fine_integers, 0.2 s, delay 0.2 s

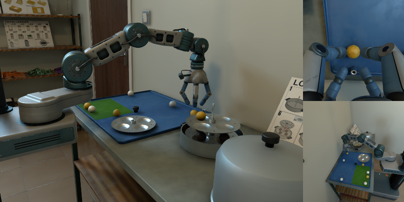R 718 -94 899, -1 0 -100, 68 73 -1, 44, tips 0 -31 157, 31 0 157, 0 31 157, -31 0 157. Base. Camera -79 -905 1243, 54 79 -29, 83 -56 1
71766,-9390,89932,-11546,-29165,63,4364,0,-3149,15717,3126,0,15738,0,3115,15704,-3124,0,15700,0,0,0

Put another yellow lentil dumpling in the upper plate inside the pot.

71738,-9442,89465,-11548,-29188,31,4373,0,-3068,15726,3136,0,15733,0,3080,15694,-3098,0,15694,-3,-1,2
